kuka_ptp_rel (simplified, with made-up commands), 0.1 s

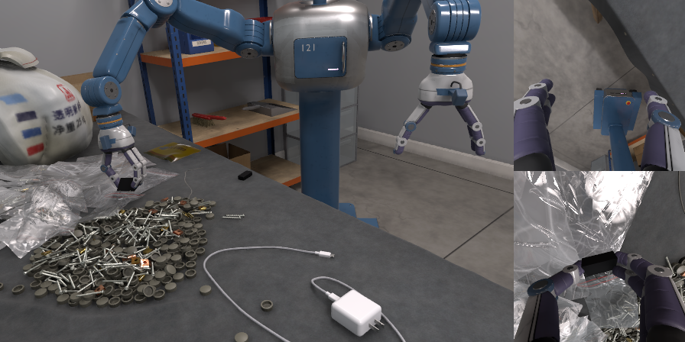R joints 131 45 76 -26 -48 -101, 554 -501 31, 7 11 -99, 14 98 12, 37, tips 0 -27 145, 12 28 147, -12 27 146. L joints 130 0 65 0 -64 90, 659 225 154, 0 0 -100, 0 -100 0, 126, tips 0 75 145, 12 -74 147, -12 -74 147. Torso joints 604. Camera 1449 -13 450, -91 -15 -40, -13 99 -7

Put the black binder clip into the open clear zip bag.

R: PTP_REL {A1 0.50, A2 -0.37, A3 1.26, A4 -2.22, A5 1.35, A6 2.02}
R: GRIP(22.0)
